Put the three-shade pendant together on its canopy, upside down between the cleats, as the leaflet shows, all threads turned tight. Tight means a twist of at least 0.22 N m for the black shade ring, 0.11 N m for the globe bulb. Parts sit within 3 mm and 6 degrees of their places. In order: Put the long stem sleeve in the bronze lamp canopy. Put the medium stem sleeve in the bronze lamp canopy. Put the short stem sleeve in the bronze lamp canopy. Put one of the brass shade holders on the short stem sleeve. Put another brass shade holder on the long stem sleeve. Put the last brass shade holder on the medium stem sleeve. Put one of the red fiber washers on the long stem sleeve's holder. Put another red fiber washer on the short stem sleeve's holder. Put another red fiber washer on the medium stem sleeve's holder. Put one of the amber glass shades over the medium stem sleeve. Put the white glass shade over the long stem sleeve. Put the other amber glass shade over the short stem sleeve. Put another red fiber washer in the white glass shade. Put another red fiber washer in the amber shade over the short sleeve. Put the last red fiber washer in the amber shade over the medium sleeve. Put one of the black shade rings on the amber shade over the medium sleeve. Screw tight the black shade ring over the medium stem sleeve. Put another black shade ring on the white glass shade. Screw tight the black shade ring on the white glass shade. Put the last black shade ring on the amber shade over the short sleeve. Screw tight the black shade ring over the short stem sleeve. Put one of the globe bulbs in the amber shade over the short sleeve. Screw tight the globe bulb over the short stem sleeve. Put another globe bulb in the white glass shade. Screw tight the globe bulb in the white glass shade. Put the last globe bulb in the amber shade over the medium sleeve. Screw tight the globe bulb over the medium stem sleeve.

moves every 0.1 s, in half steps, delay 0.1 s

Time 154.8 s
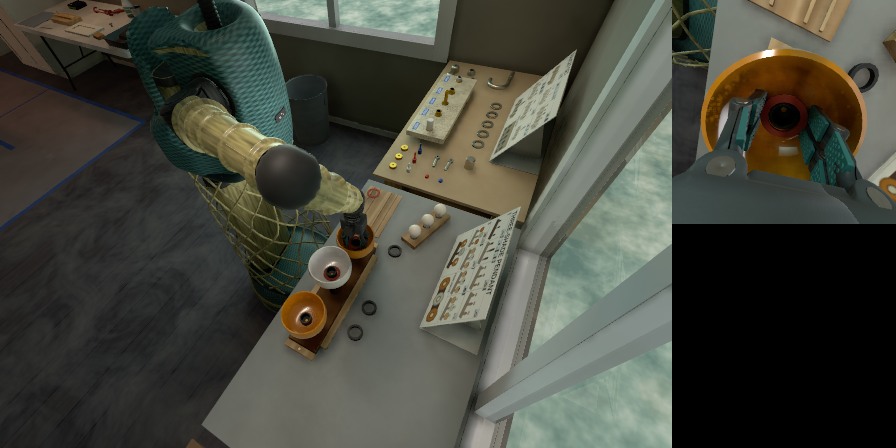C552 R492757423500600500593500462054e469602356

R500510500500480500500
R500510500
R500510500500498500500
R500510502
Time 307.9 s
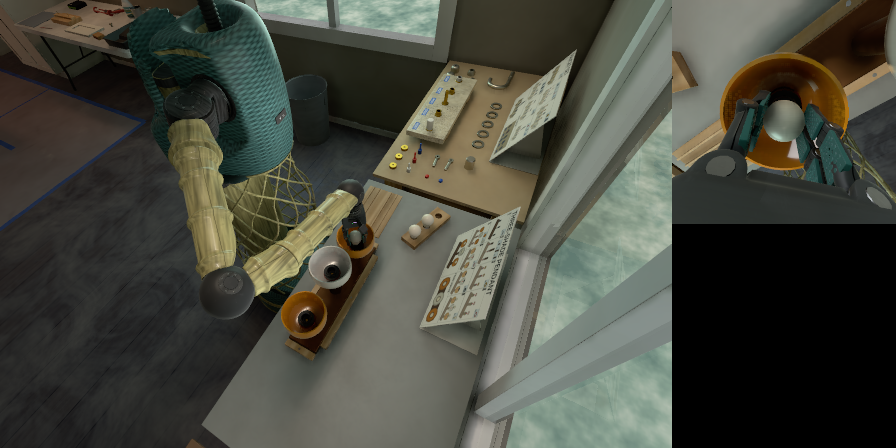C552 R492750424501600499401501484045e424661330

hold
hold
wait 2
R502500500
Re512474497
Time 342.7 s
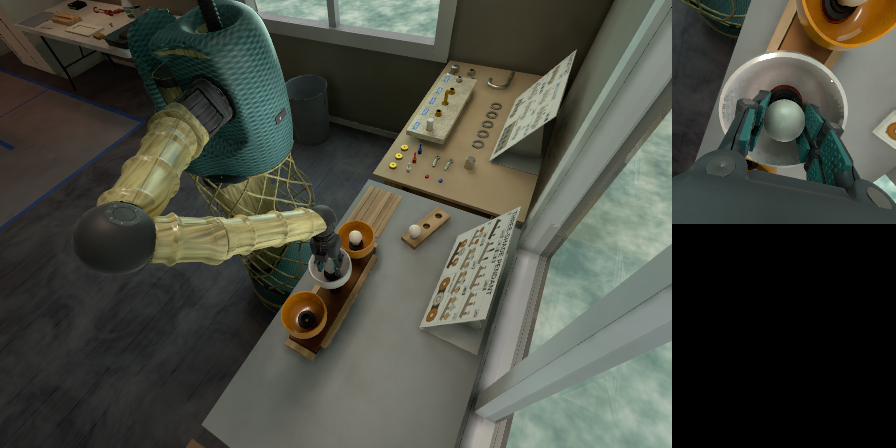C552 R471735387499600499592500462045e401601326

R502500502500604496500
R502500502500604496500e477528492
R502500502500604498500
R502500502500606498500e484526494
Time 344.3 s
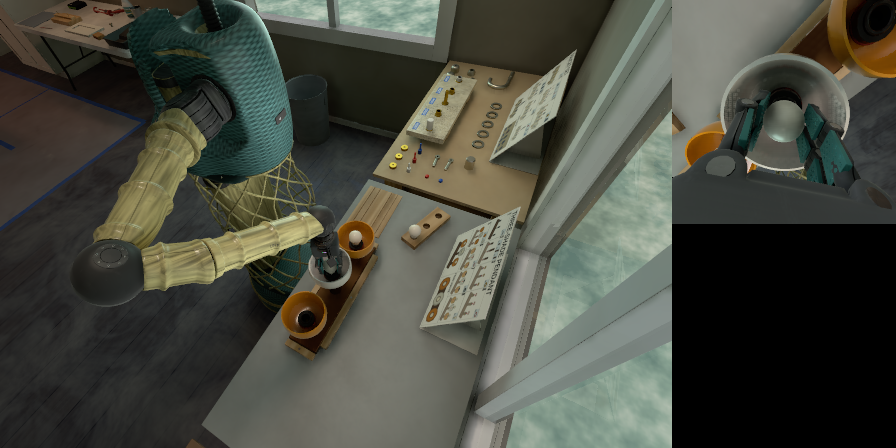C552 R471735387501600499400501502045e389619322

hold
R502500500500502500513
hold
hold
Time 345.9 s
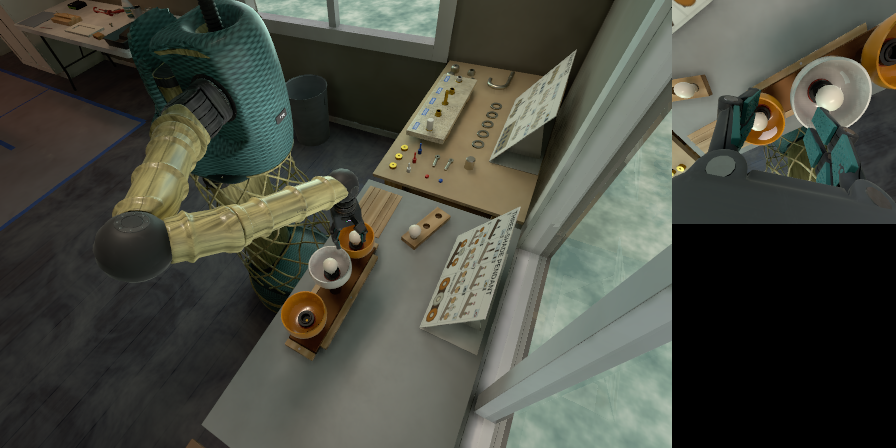C552 R491714400500600500406500466068e411605327

R596534566500406500500e634504546
R596538564500404498500e622512548
R596542564500404498500e617520554
R596544566500406498500e613524558
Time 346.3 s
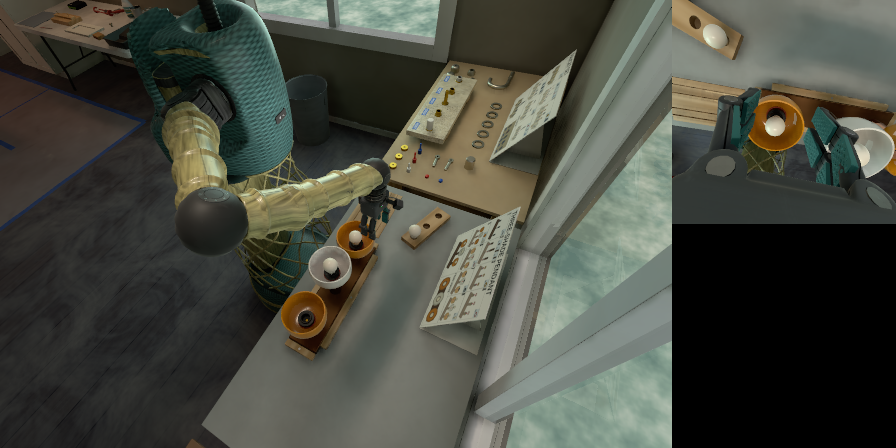C552 R512721414500600500449500414068e441605337

R596548564500410500500e608534561
R596554564500416500500e602540564
R594560562500428498500e594546566
R587568557500442498500e584552565
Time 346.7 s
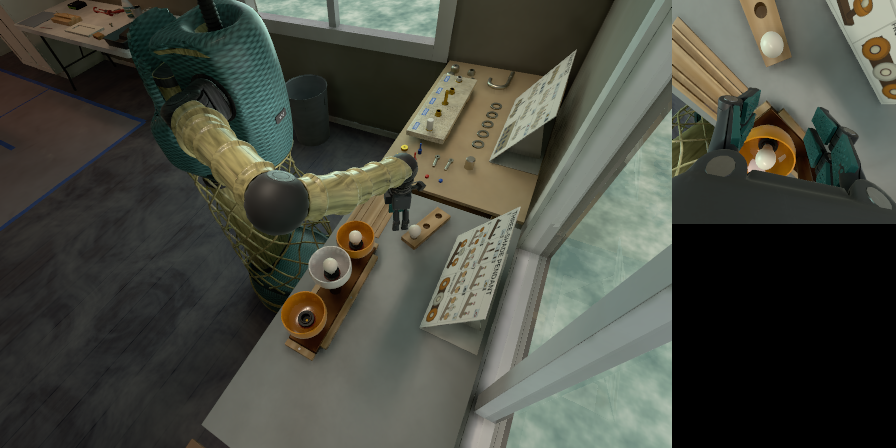C552 R533731428499600500513500401068e465612350

R574570548500460498500e571558557
R553568535500476496500e550556543
R532558519
R512544505500498498500
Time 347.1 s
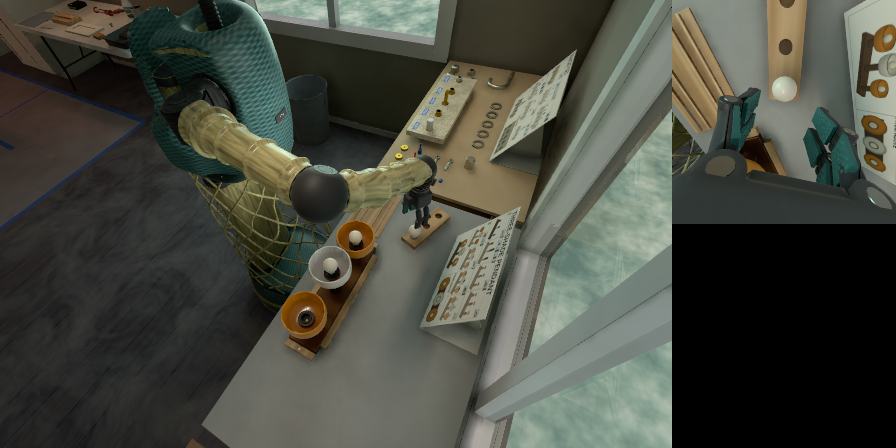C552 R548745439499600500544500410068e481623363

R504520498500500498500
hold
hold
hold
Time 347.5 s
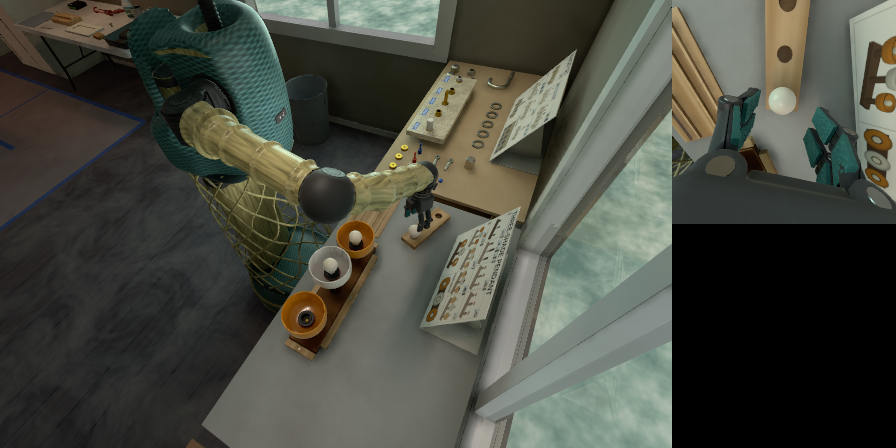C552 R550751439500600500545500411068e483627365

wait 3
R498500500
hold
R500500500
hold
hold
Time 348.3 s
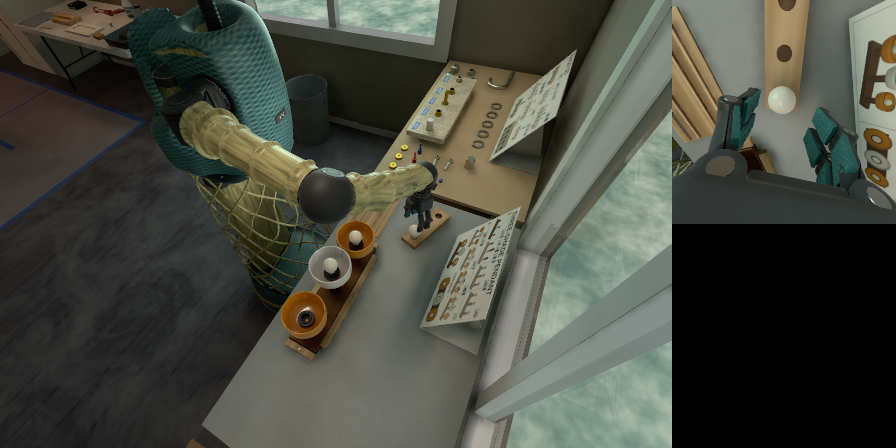C552 R550751439500600500545500411068e482627365

R500518502
R498540504
R497562506e511542509
R500572504e509552511
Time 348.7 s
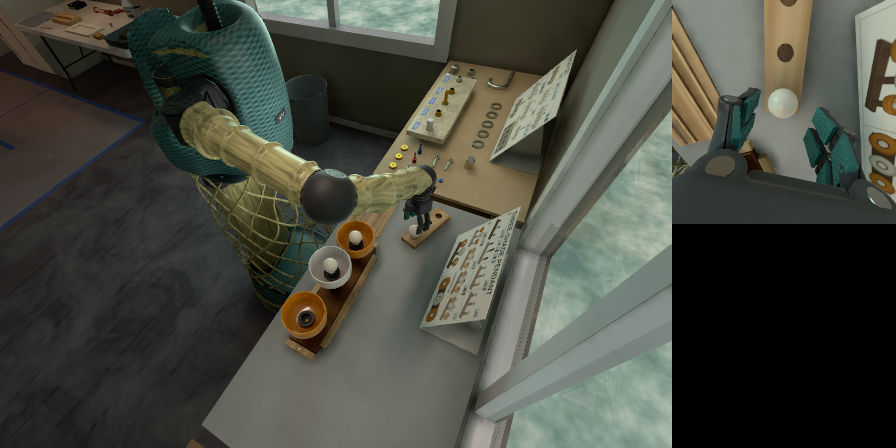C552 R550756440500600500545500411068e484629366

R498564502e511546513
R500544500e507530511
R498526502e500520502
R500506500500500500473
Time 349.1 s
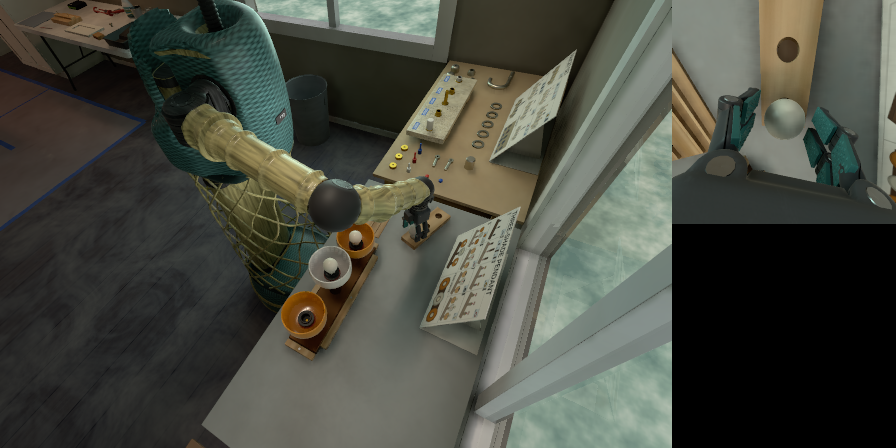C552 R550768440500600500545500411068e485639368

hold
hold
hold
hold
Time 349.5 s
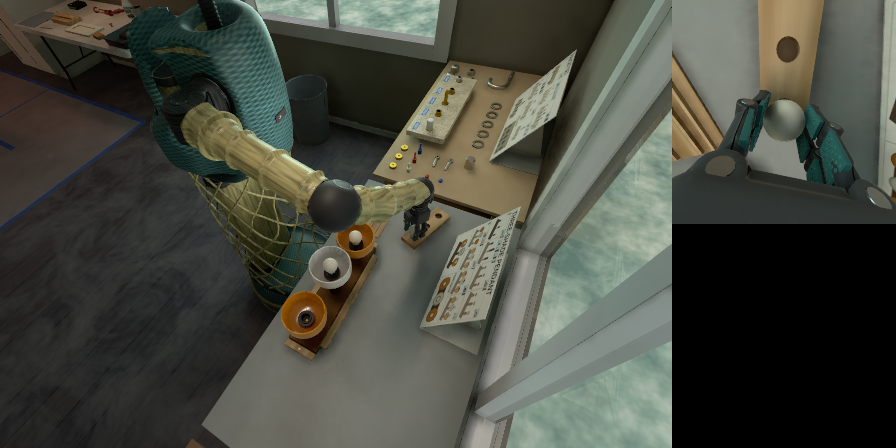C552 R549769440500600500545500411045e485639368

hold
R500474500500500500493
R500444500500500500504
R493416493e482446476
R479404486500498500500e469436467
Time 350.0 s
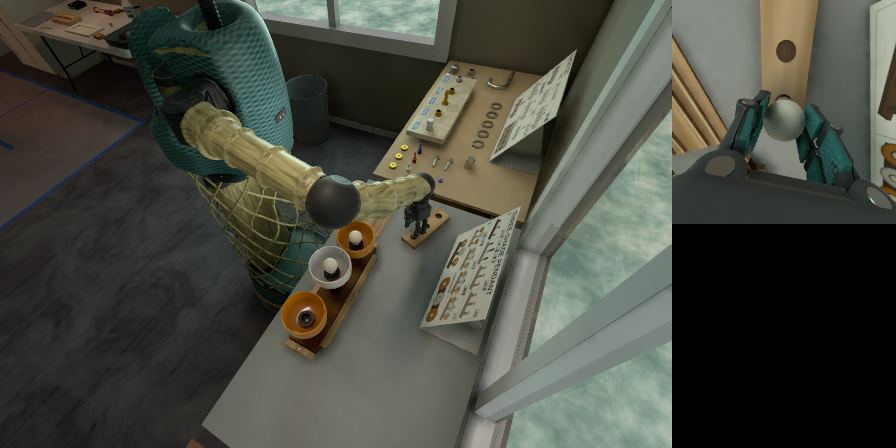C552 R549761440500600500545500411045e485635367

R461398466500490500500e453428451
R440400452500480502500e434428439
R430404439500470502500e418428432
R420418436500462502500e408438433
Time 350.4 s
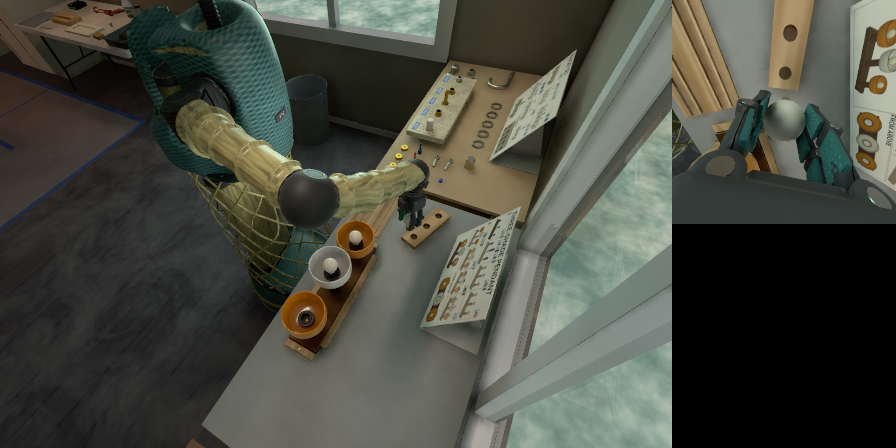C552 R540740432501600500554499416045e475620357

R420418432500454502500e400442434
R419422430498446504500e396450437
R417426427498440504500e387452440
R415430427500436502500e377458443
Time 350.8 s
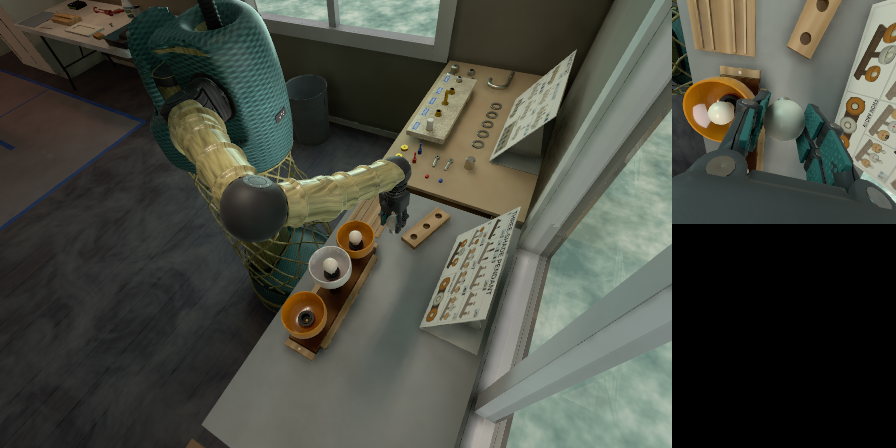C552 R523723417501600500580499440045e453607343

R411436425500430502500e369468447
R407442422498424502500e360480450
R405450420498422504500e356492455
R404458418498418504500e347502461
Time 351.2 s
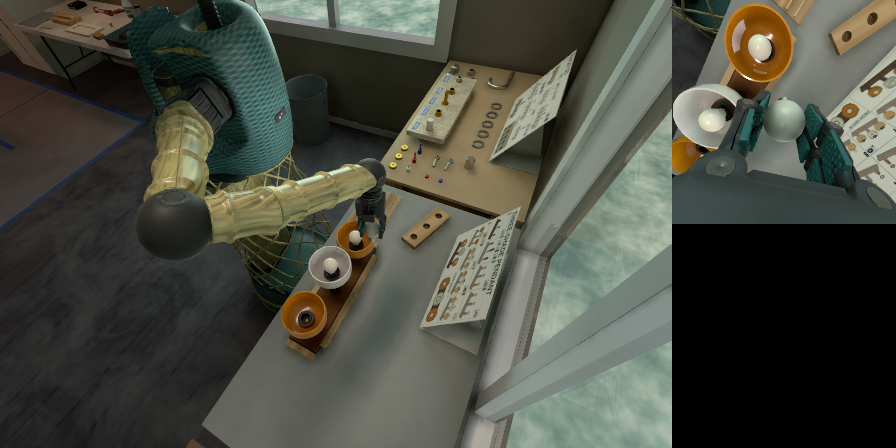C552 R504709401501600500599499489045e425601331

R404468418498418502500e344518468
R404478418498418502500e342532476
R404490418498422504500e345546484
R404498416498424504500
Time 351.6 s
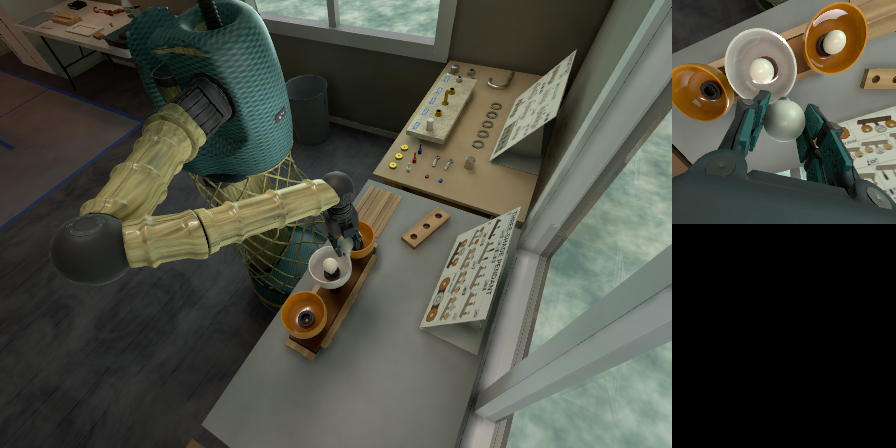C552 R484703384501600500588499547045e391604324

R406506418498430502500
R405514420498434502500
R407524422498442502500
R409532423498450502500
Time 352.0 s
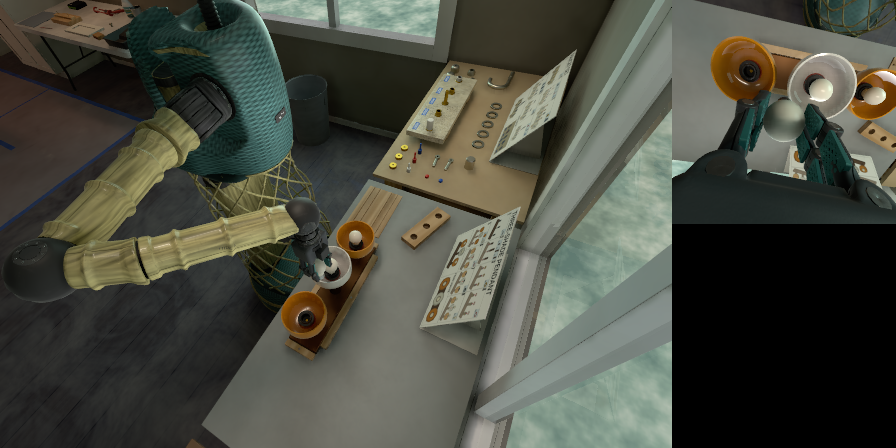C552 R464705366502600500554499584045e357619325

R417548429498460504500
R432566441498476504500
R454584459498488502500
R478594480
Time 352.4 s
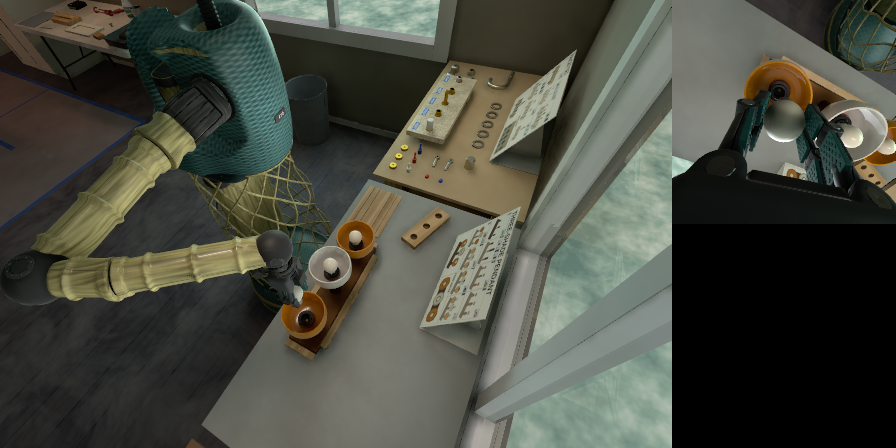C552 R448716353501600500533500595045e332638332

R494586495
R500566500
R500538500
R498516500
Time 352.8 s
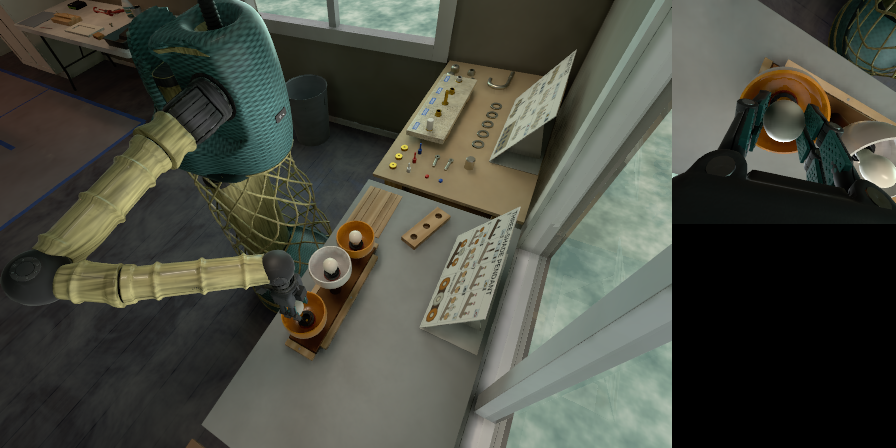C552 R446733351500600500532500595045e333637332

hold
hold
hold
hold
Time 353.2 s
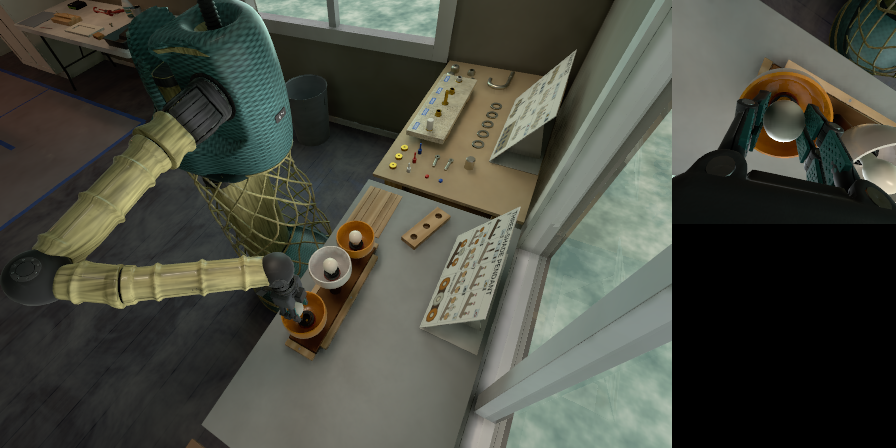C552 R446734351501600500532500595045e334637332

hold
R502498504
hold
hold
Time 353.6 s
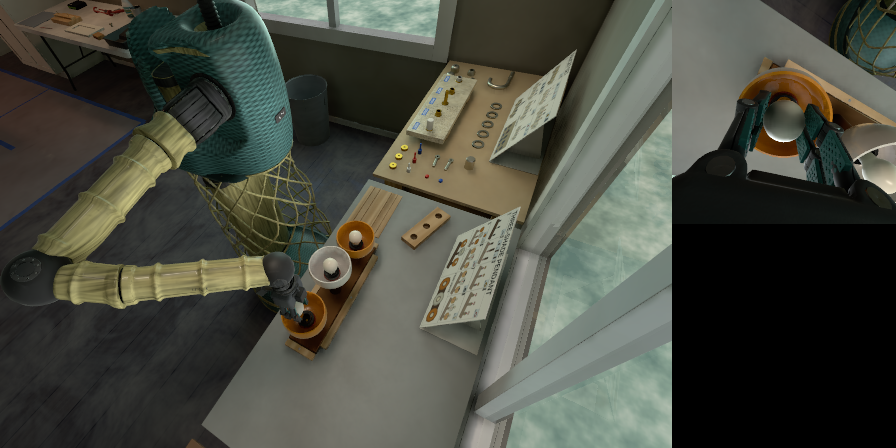C552 R446734351501600500532500595045e334637332

hold
hold
R504500500
R510502501
R512504499
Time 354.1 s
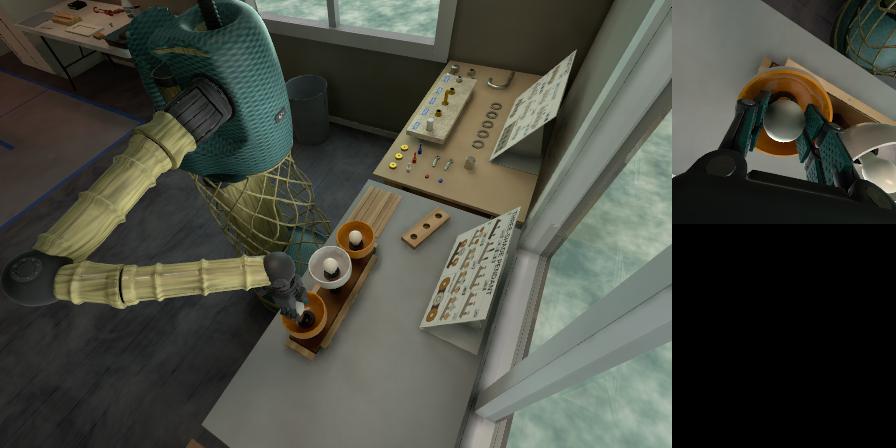C552 R447734351501600500532500595045e335637331

R512504499
R510502501
R510502501
R510504499
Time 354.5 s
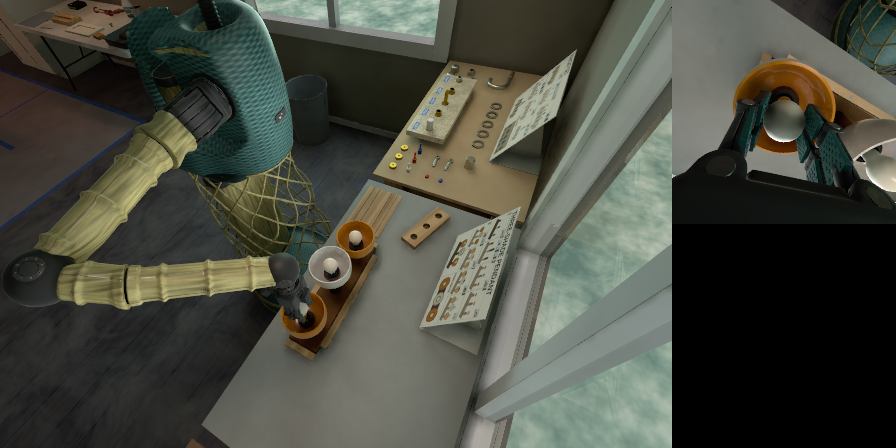C552 R449735351500600500532500595045e339634330

R508506499500512500500
R504508500500526500500
R502510502500534500500
R500510502500536500500
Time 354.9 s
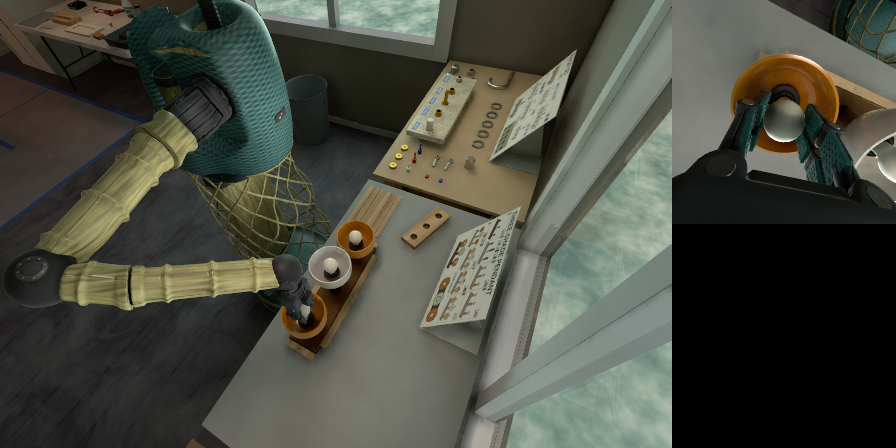C552 R450737351500600500543500590045e342632329

R500510502500526500500
R500510502
R500510502
R500508502
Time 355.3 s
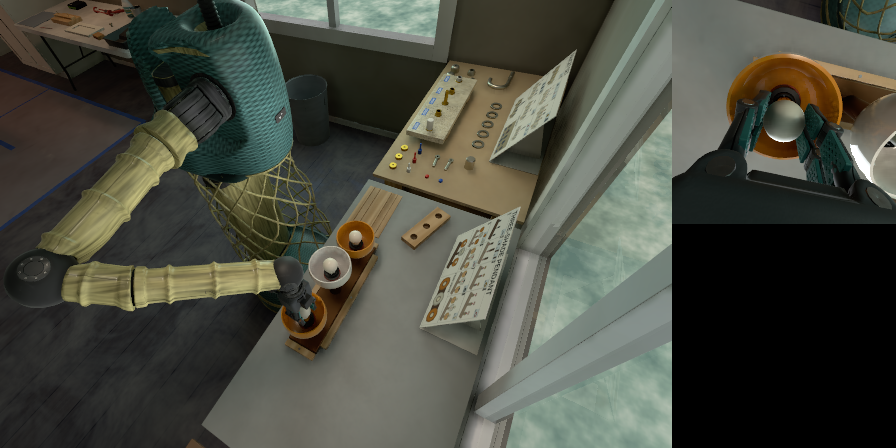C552 R450739351500600500556500583045e343631328

R500504502
hold
R502498502
hold
R502498502500508500500
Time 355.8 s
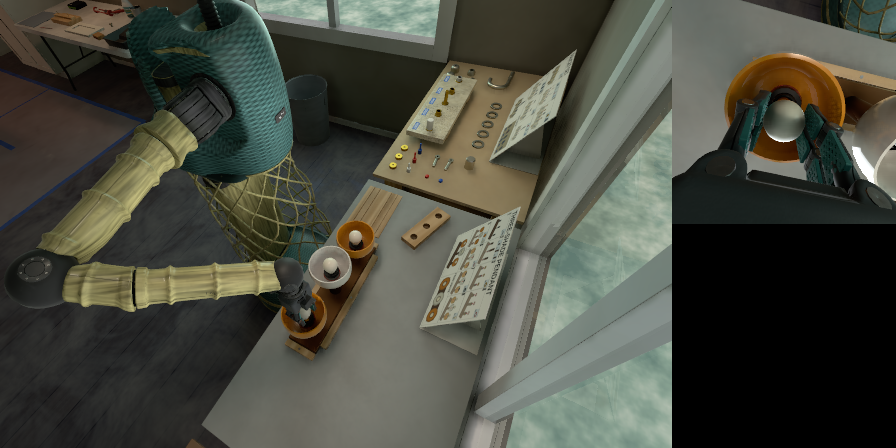C552 R450740351500600500556500583045e344631328

R502500502500544500500
R502500502500584498500
R502500502500602498500
R502500502500606498500
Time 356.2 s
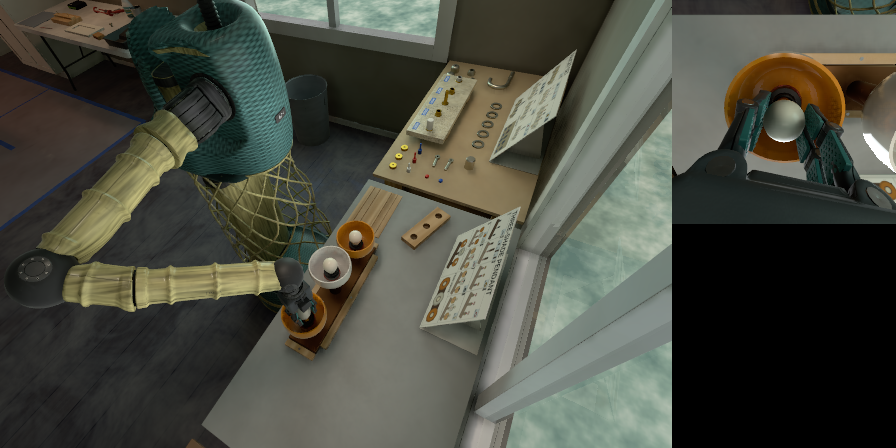C552 R450740351500600500579500561045e344631328

R502500502502606498500
R504500502502606498500
R504500502500606498500
R504500502500606498500
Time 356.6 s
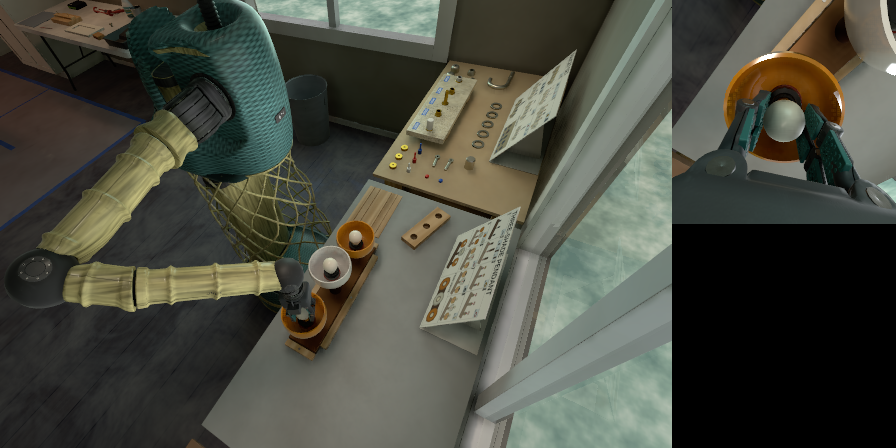C552 R450740351499600500599501488045e345631327

R504500502500606496500
R504500502500606496500e494508503
R504500500500606498500
R504500500498606498500
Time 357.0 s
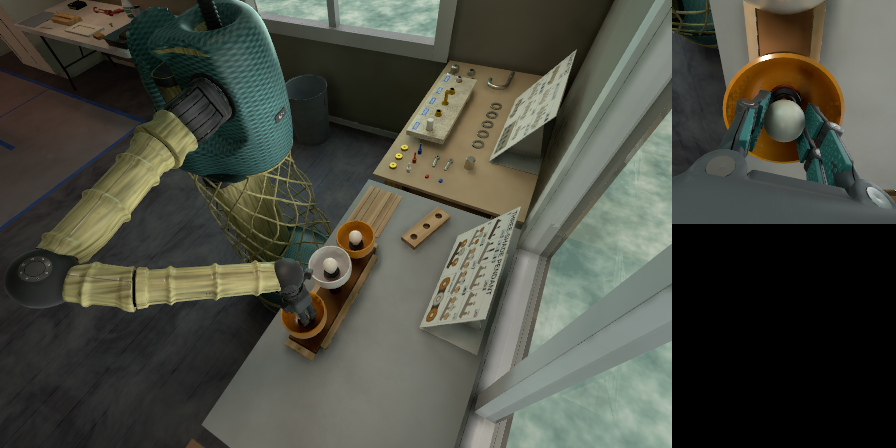C552 R450740351499600501562501422045e344631328

R506500501498606498500
R504500500498606498500
R504500500498606498500
R504500500500606498500
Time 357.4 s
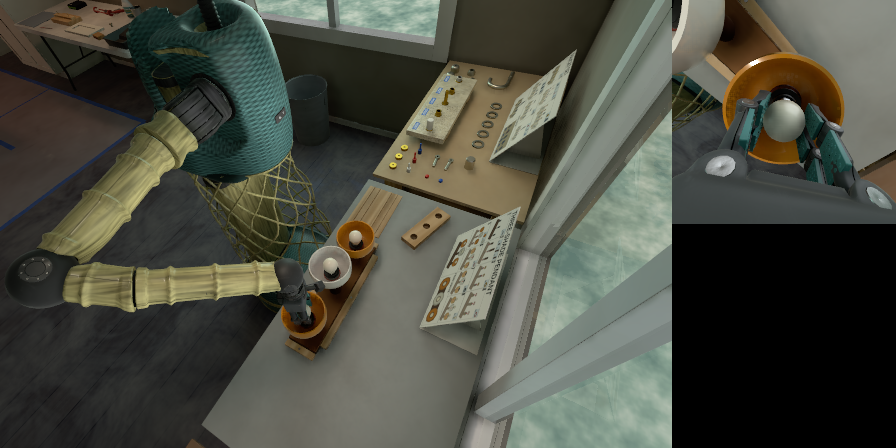C552 R450741351500600500489500401045e344631328

R504500500500606498500
R504500500500606500500
R504500498500606498500
R504500498500608498500
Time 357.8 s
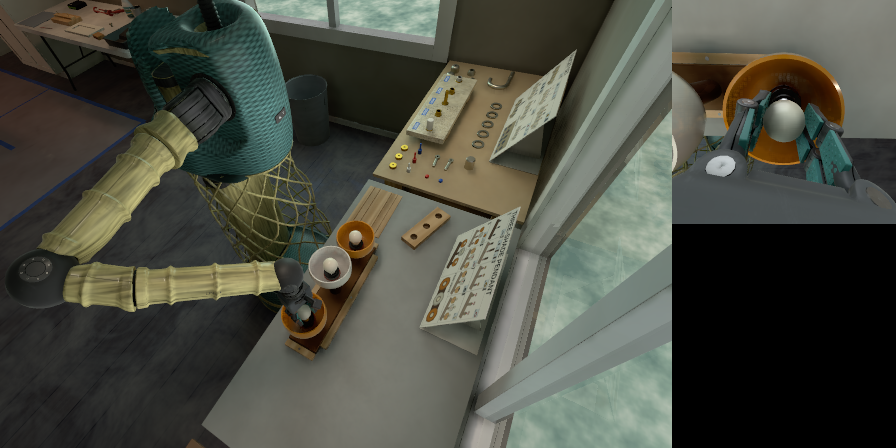C552 R450741351500600500422500437045e344631328

R502500498500606498500
R502500498500606498500
R502500498500608498500
R502500500500608498500e494508503
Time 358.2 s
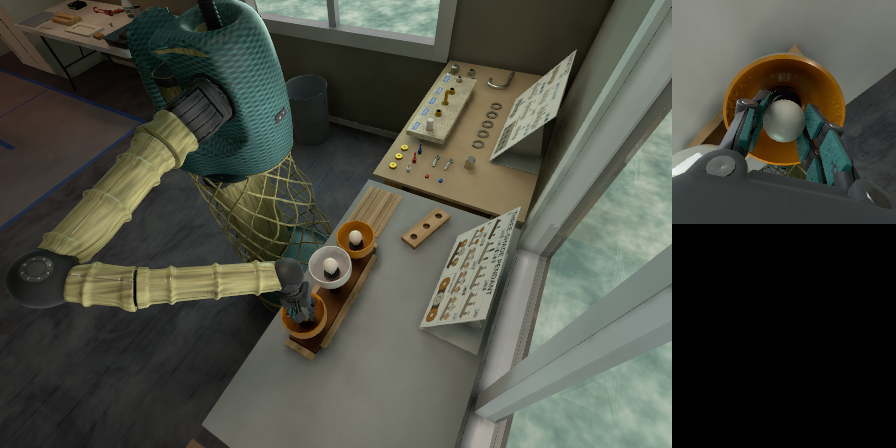C552 R450741351499600500401499510045e345631327

R502500500500606498500
R502500500500606498500
R502500500500580498500
R500500500498536498500
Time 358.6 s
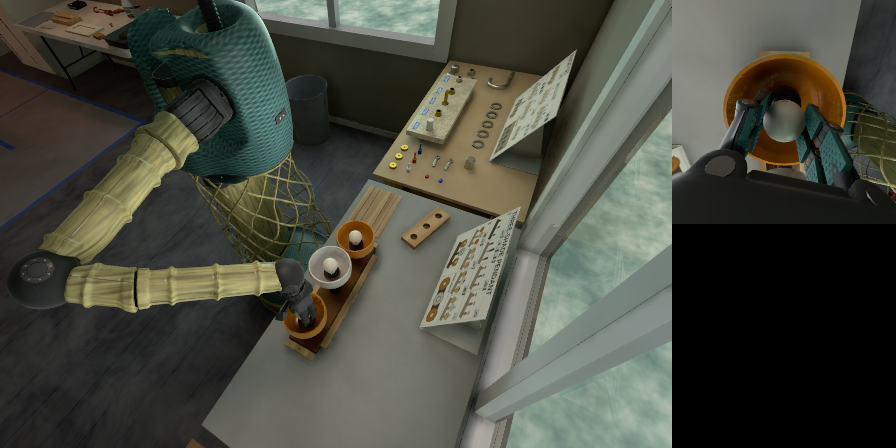C552 R450741351499600500438499578045e345632328

hold
hold
R500500500498500498513
hold
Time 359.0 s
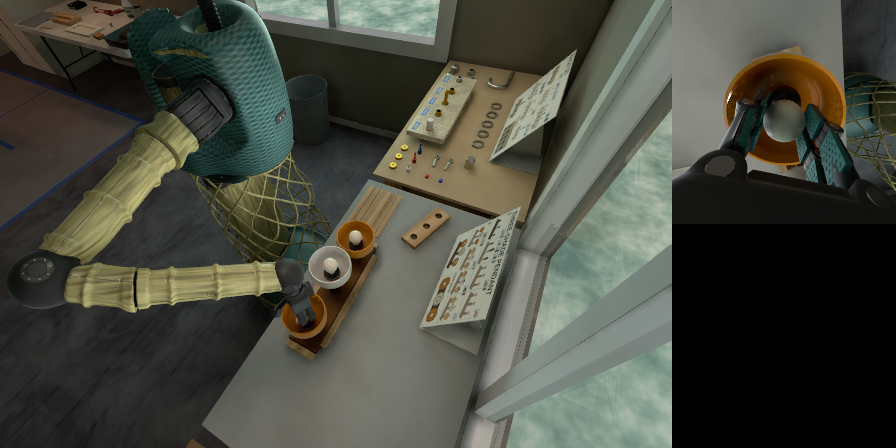C552 R450741351500600500451499587045e344632328

hold
R500500502500498500500
hold
R502498502500474500500
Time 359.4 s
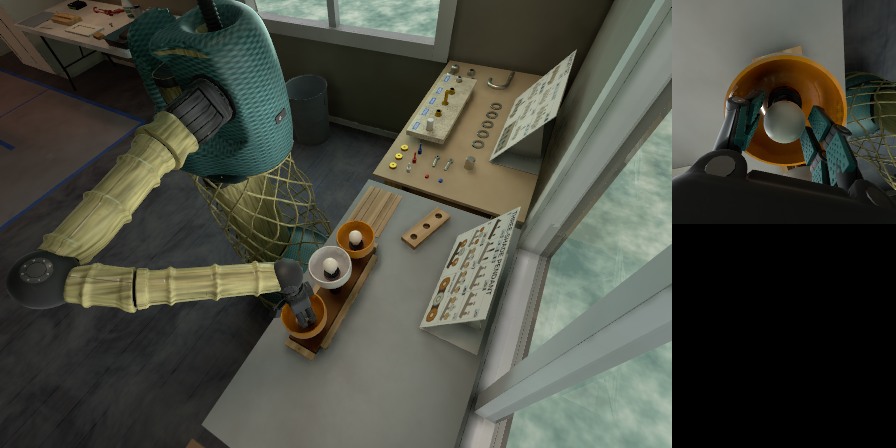C552 R450741351500600500451500587058e344632328

R502498502498432500500
R500498500498406500500
R500498500498398500500
R500498502498398502500
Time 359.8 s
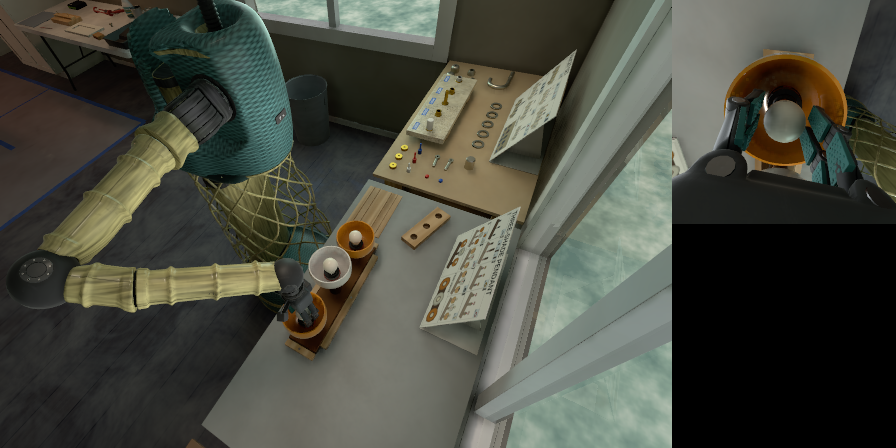C552 R450741351501600500419501559058e344632328

R500498502498396502500
R502500502500398502500
R502500502500398502500
R500498500498398500500
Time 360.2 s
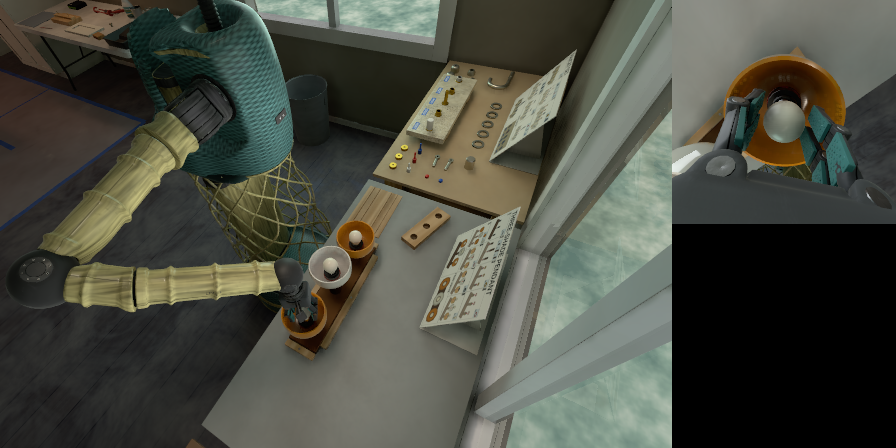C552 R450741351500600500401500487058e344632328

R500498500498398500500
R500498502500396502500
R502498502500396502500
R502500502498398502500
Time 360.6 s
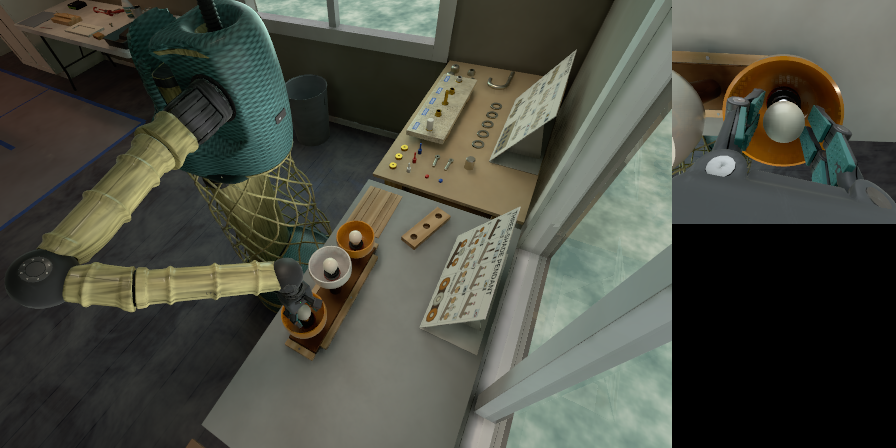C552 R450741351501600500438500421058e344631328

R500500502498398500500
R500498502500398500500
R500498502500398502500
R500498500498396502500
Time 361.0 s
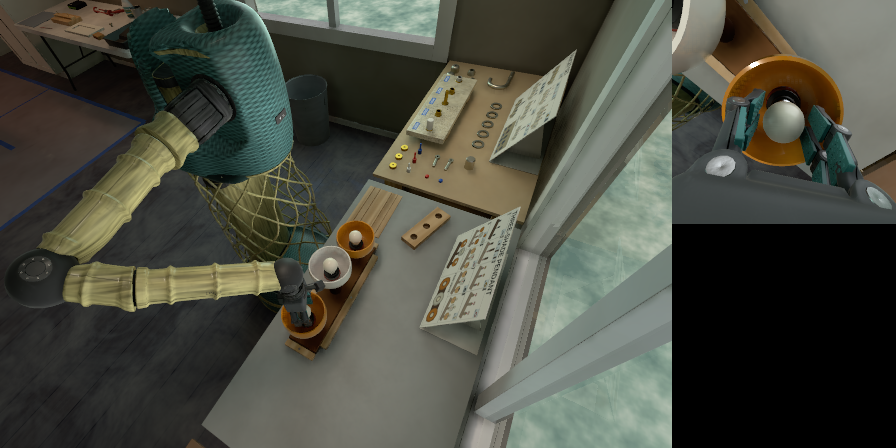C552 R450741351501600500509500400058e344631328

R500500500498396500500
R500500502498398500500
R500500502498398502500
R502498502500398502500
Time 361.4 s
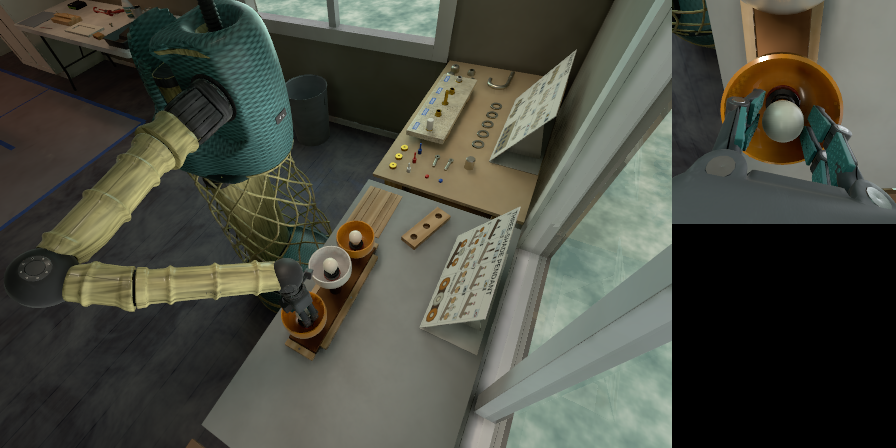C552 R450741351501600499576499435058e344630328

R502498500500398502500
R500498500498396500500
R498500502498398500500
R500498502500408502500
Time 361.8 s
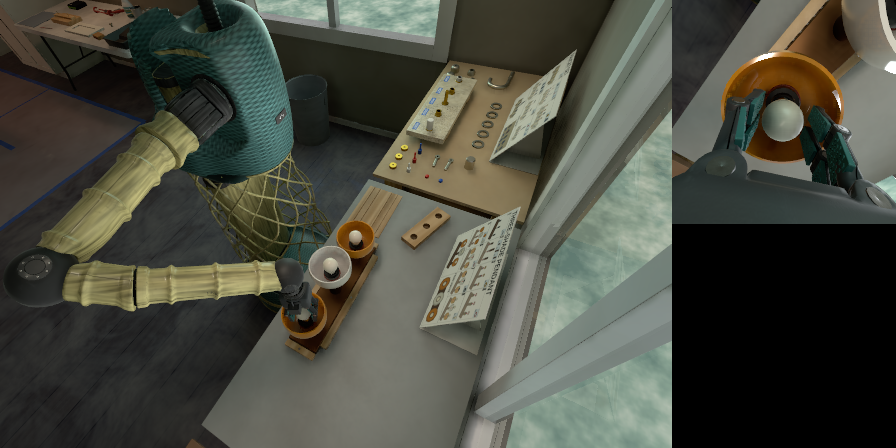C552 R451741351501600500600499506058e345629327

R502498502500424502500
R502500502500448500500
R500500500498476500500
R498498500498494500483
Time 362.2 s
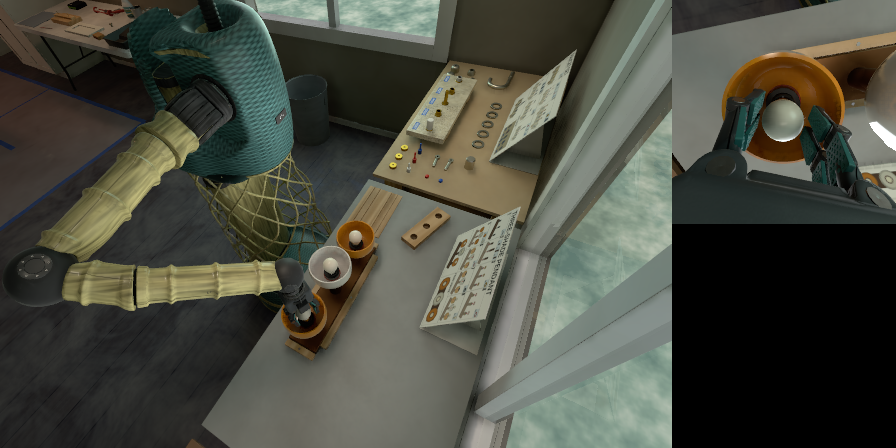C552 R451741351501600500581500559058e346629327

R500498502500500500500
hold
hold
R502500502500520500500
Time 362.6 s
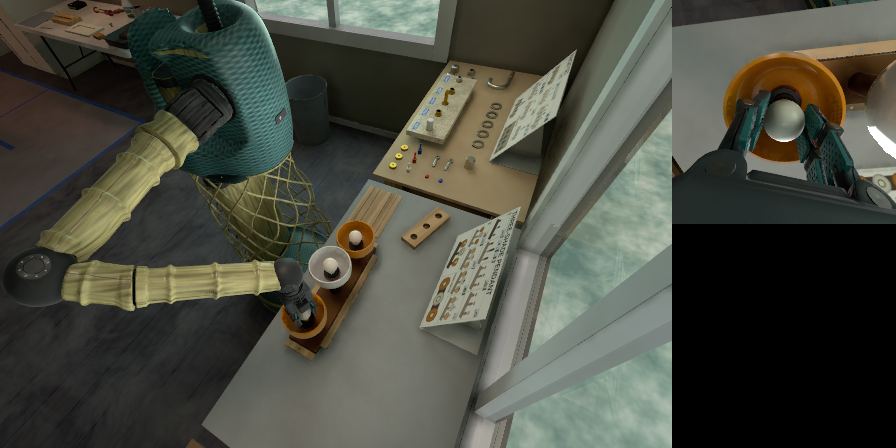C552 R450741351501600499579500561045e345629327

R502500502500560500494
R502500502502592498500
R502500502502602498500
R502500502500604498500
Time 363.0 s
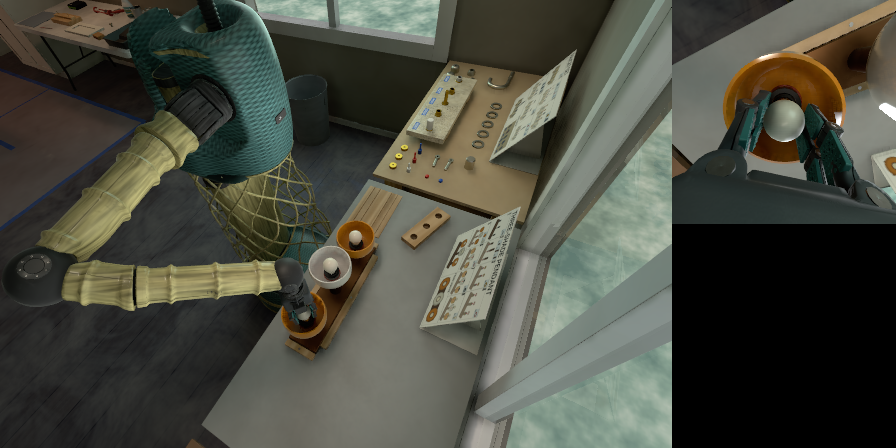C552 R450741351500600499596500527045e346629327

R502500502500604498500
R502500502500604498500
R502500502500604496500
R504500502500606496500
